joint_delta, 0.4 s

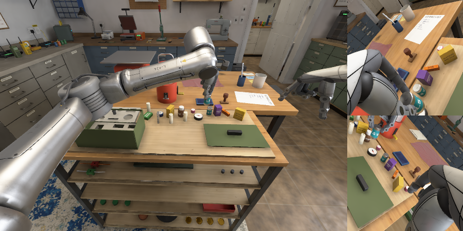R joints 56 98 -35 120 101 -64 14, 563 -393 1044, 0 0 -100, 88 48 0, 74, tips 9 -10 133, 17 112 134, 7 47 80, -11 43 72. L joints 88 25 -59 91 61 -81 52, 690 -117 1013, 1 0 -100, -87 50 -1, 10, tips 16 -32 134, 17 -68 135, 7 -48 68, -11 -45 61. Torso joints 581. Base. Head 3 36. Camera 142 2 1301, 81 4 -59, 5 -100 0

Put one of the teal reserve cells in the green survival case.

R503499503497503494499499t500500500i500500500m500500500r500500500 L456634550648551462496490t502484495i502516495m500500499r500499500 T497 B500500500
